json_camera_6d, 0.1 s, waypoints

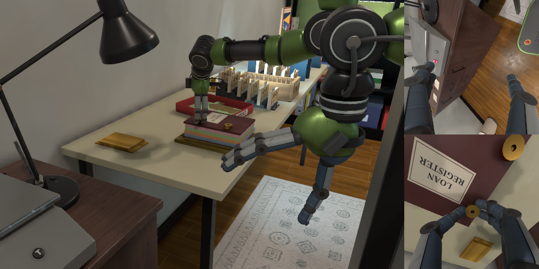R -10 -55 1154, -3 92 38, 14 38 -91, 17, tips 0 -18 145, 12 15 146, -12 18 146. L 100 80 520, -61 70 36, 79 59 18, 126, tips 0 75 145, 12 -74 147, -12 -74 147. Base. Camera 1286, 3 -92 -39
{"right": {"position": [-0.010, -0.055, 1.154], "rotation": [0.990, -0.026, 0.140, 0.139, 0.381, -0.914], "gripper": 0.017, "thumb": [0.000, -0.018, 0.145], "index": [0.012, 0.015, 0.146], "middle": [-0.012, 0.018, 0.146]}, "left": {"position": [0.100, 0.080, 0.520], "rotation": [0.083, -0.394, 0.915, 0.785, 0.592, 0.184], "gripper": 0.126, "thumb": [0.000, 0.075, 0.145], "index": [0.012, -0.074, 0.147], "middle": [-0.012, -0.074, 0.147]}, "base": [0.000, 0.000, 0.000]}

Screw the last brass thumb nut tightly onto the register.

{"right": {"position": [-0.011, -0.057, 1.154], "rotation": [0.970, 0.120, -0.212, -0.241, 0.372, -0.896], "gripper": 0.002, "thumb": [0.000, -0.010, 0.142], "index": [0.012, 0.011, 0.145], "middle": [-0.012, 0.011, 0.144]}, "left": {"position": [0.100, 0.080, 0.520], "rotation": [0.082, -0.387, 0.918, 0.780, 0.599, 0.182], "gripper": 0.126, "thumb": [0.000, 0.075, 0.145], "index": [0.012, -0.074, 0.147], "middle": [-0.012, -0.074, 0.147]}, "base": [0.000, -0.001, 0.000]}
